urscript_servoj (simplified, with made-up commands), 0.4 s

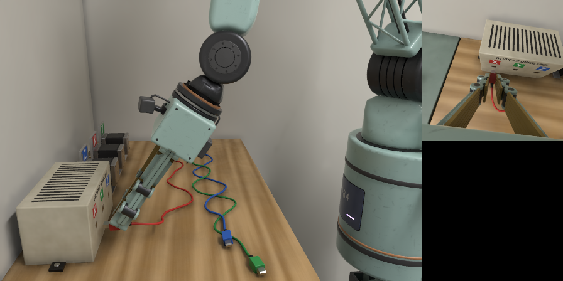R joints -27 35 134 38 -24 -12, 698 242 74, 55 0 -84, 0 -100 0, 17. Torso joints 155. Base. Camera 598 881 413, -9 -95 -30, -100 9 0
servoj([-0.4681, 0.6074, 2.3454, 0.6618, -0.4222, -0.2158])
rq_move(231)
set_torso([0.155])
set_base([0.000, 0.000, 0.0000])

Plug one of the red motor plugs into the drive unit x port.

servoj([-0.4529, 0.6165, 2.3096, 0.6763, -0.3996, -0.2486])
rq_move(255)
set_base([0.000, 0.000, 0.0003])
